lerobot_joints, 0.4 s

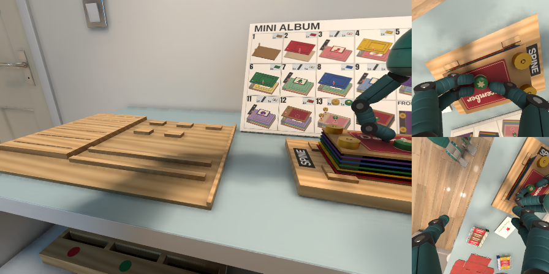R joints 106 74 -66 116 106 -95 27, 422 -194 1029, 1 0 -100, 75 66 1, 114, tips 0 -66 146, 12 65 147, -12 65 147. L joints 107 22 -73 70 90 -90 -31, 515 -70 920, 1 -1 -100, 19 98 -1, 23, tips 0 22 129, 12 -17 131, -12 -17 131. Torso joints 441. Base. Head 30 21. Camera 185 46 1019, 81 47 -36, 50 -87 0
{"right_j1.pos": 106.2, "right_j2.pos": 73.9, "right_j3.pos": -66.1, "right_j4.pos": 116.4, "right_j5.pos": 106.3, "right_j6.pos": -95.4, "right_j7.pos": 27.0, "right_grip.pos": 90, "right_thumb_x.pos": 0.0, "right_thumb_y.pos": -66.1, "right_thumb_z.pos": 145.6, "right_index_x.pos": 11.5, "right_index_y.pos": 64.8, "right_index_z.pos": 146.8, "right_middle_x.pos": -11.5, "right_middle_y.pos": 64.8, "right_middle_z.pos": 146.5, "left_j1.pos": 107.5, "left_j2.pos": 22.0, "left_j3.pos": -73.2, "left_j4.pos": 69.6, "left_j5.pos": 89.8, "left_j6.pos": -89.6, "left_j7.pos": -30.9, "left_grip.pos": 18, "left_thumb_x.pos": 0.0, "left_thumb_y.pos": 22.5, "left_thumb_z.pos": 129.2, "left_index_x.pos": 11.5, "left_index_y.pos": -17.4, "left_index_z.pos": 130.5, "left_middle_x.pos": -11.5, "left_middle_y.pos": -17.1, "left_middle_z.pos": 130.9, "t1.pos": 440.9, "forward.pos": 0.0, "left.pos": 0.0, "turn_left.pos": 0.0, "pan.pos": 30.0, "tilt.pos": 20.9}

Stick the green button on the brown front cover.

{"right_j1.pos": 106.1, "right_j2.pos": 73.9, "right_j3.pos": -66.1, "right_j4.pos": 116.4, "right_j5.pos": 106.2, "right_j6.pos": -95.4, "right_j7.pos": 27.0, "right_grip.pos": 90, "right_thumb_x.pos": 0.0, "right_thumb_y.pos": -66.2, "right_thumb_z.pos": 145.6, "right_index_x.pos": 11.5, "right_index_y.pos": 65.5, "right_index_z.pos": 146.8, "right_middle_x.pos": -11.5, "right_middle_y.pos": 65.2, "right_middle_z.pos": 146.5, "left_j1.pos": 108.0, "left_j2.pos": 22.1, "left_j3.pos": -72.8, "left_j4.pos": 69.7, "left_j5.pos": 90.2, "left_j6.pos": -90.2, "left_j7.pos": -30.9, "left_grip.pos": 23, "left_thumb_x.pos": 0.0, "left_thumb_y.pos": 23.5, "left_thumb_z.pos": 129.1, "left_index_x.pos": 11.5, "left_index_y.pos": -22.5, "left_index_z.pos": 130.5, "left_middle_x.pos": -11.5, "left_middle_y.pos": -22.7, "left_middle_z.pos": 130.8, "t1.pos": 441.0, "forward.pos": 0.0, "left.pos": 0.1, "turn_left.pos": 0.0, "pan.pos": 30.0, "tilt.pos": 20.9}
